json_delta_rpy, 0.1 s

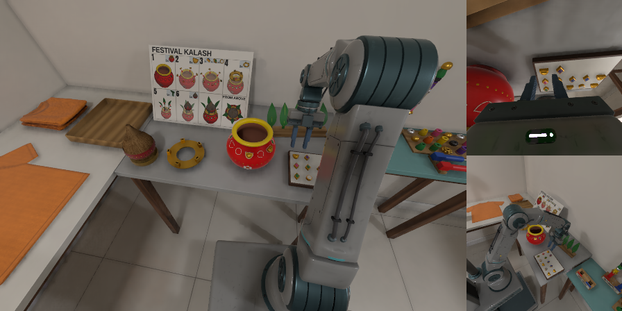R 476 -51 65, -43 4 -90, -10 -99 0, 31. Base. Camera 0 155 557, 64 4 -77, 6 -100 0

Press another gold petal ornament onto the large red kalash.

{"arm": {"position": {"x": -4.3, "y": 0.5, "z": -8.9}}}
